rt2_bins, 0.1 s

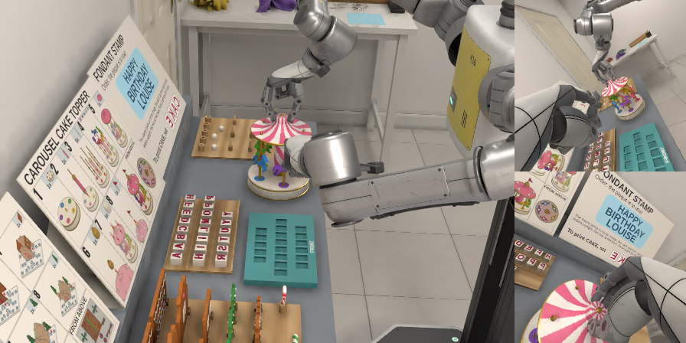R 526 -70 1097, 1 -1 -100, 96 -28 1, 22, tips 15 30 134, 26 68 135, 7 69 135, -11 47 60. L 489 300 1137, 9 -33 -94, -25 91 -34, 0, tips 27 -85 102, 31 -119 131, 5 -44 70, -10 -41 63. Base. Camera 559 1314 1768, 1 -86 -51, -100 -3 3

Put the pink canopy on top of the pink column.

0 128 128 127 128 128 128 238 127 128 128 128 128 128 128 128 128 128 128 128 128 128 128 128 128 128 255 128 128 128 128 128 128 128 128 128 128 128 128 128 128 128
